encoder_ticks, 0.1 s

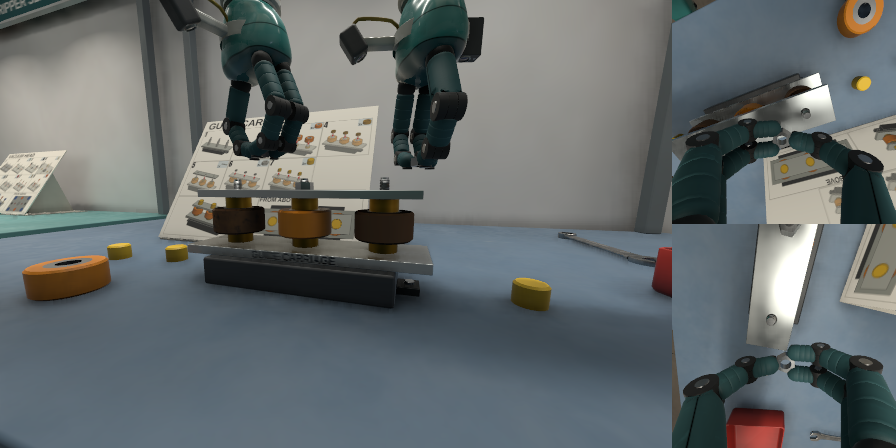R joints 126 42 -67 100 -77 99 -107, 444 12 121, 2 1 -100, 97 25 2, 7, tips 0 -14 129, 12 11 130, -12 11 130. L joints 137 79 -85 119 -65 90 134, 427 186 135, 1 -1 -100, 41 91 0, 8, tips 0 13 130, 12 -11 130, -12 -12 131. Torso joints 369. Base. Camera 182 26 101, 95 27 -14, 28 -96 0
3481,2524,1286,3183,1177,3171,833,7,0,-14,129,12,11,130,-12,11,130,3602,2951,1080,3400,1307,3073,3576,8,0,13,130,12,-11,130,-12,-12,131,369,0,0,2048

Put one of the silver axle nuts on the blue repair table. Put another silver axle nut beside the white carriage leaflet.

3446,2592,1267,3207,1151,3147,775,0,0,-10,127,12,8,128,-12,8,129,3613,2855,1075,3371,1307,3041,3554,0,0,9,127,12,-9,129,-12,-8,129,369,0,0,2048
